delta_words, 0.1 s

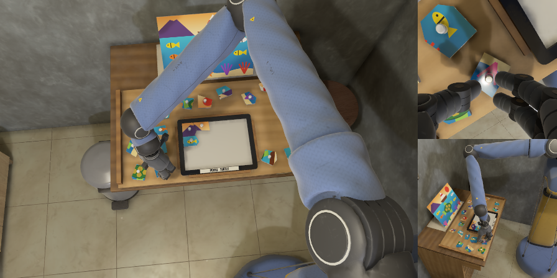R -186 1292 373, 0 100 0, 82 0 -57, 16, tips 0 -19 177, 15 19 178, -15 19 178. Base. Camera 1348, 0 94 35, 100 0 0

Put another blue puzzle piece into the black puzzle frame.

R right 1 down 13 away 2 tipaway 0 close 9t500506500i500495500m500495500 B500500500
